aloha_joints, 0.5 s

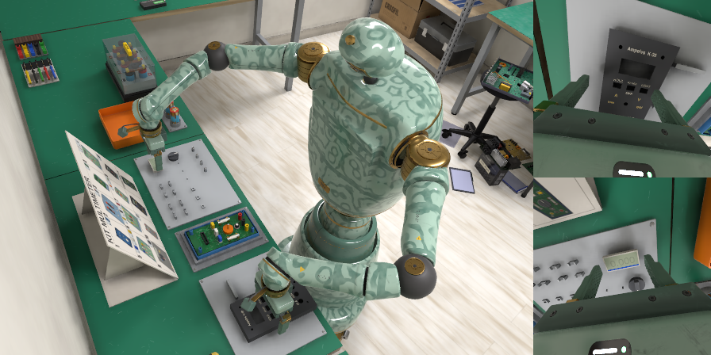R joints 87 50 -92 71 113 -92 52, 568 -382 846, 0 0 -100, -5 -100 0, 75. L joints 91 48 -98 95 111 -91 72, 514 268 854, 0 0 -100, -4 -100 0, 110. Torso joints 290. Base. Camera 880 688 1953, -40 -55 -73, -85 52 8
[1.593, 0.842, -1.709, 1.655, 1.929, -1.596, 1.265, 1.00, 1.522, 0.867, -1.601, 1.246, 1.976, -1.603, 0.911, 0.68, 0.290, 0.000, 0.000, 0.000]

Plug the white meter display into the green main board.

[1.593, 0.842, -1.709, 1.655, 1.929, -1.596, 1.265, 1.00, 1.486, 0.852, -1.598, 1.219, 1.948, -1.563, 0.887, 0.68, 0.290, 0.000, 0.000, 0.000]
